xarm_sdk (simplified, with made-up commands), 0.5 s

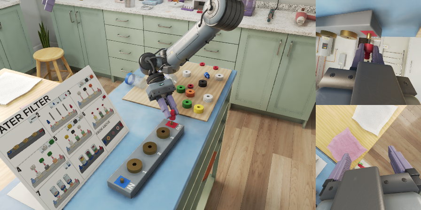R 429 -383 353, 46 -14 -88, -29 -96 1, 94. L 313 258 76, 17 79 -59, -98 21 0, 22. Base. Camera 839 780 638, -54 -61 -58, -74 67 -1
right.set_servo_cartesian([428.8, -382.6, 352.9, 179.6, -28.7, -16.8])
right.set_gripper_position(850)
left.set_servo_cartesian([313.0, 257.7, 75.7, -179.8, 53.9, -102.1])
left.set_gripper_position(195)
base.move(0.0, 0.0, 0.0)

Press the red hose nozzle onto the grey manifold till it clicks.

right.set_servo_cartesian([429.0, -382.3, 353.0, 179.7, -28.7, -16.8])
left.set_servo_cartesian([313.9, 258.1, 72.4, -179.8, 54.2, -102.2])
left.set_gripper_position(117)
base.move(0.1, 0.1, 0.0)
